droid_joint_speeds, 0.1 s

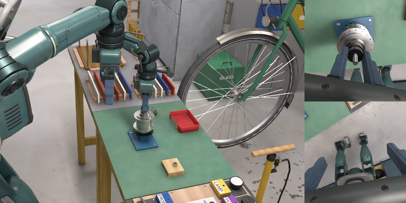R joints 150 22 -120 84 -36 97 -130, 403 -109 416, 0 0 -100, 0 -100 0, 110. L joints 112 39 -114 86 -72 81 39, 521 218 159, 1 0 -100, -7 -100 0, 26. Torso joints 405. Base. Camera 430 -971 904, 8 85 -52, 100 -6 7

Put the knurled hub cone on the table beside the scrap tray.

[0.00, 0.01, 0.00, 0.00, 0.00, 0.00, 0.00, 0.00, 0.16, -0.06, -0.24, 0.00, 0.15, -0.12, 1.98, 0.85, -0.001, 0.000, 0.000, 0.00]
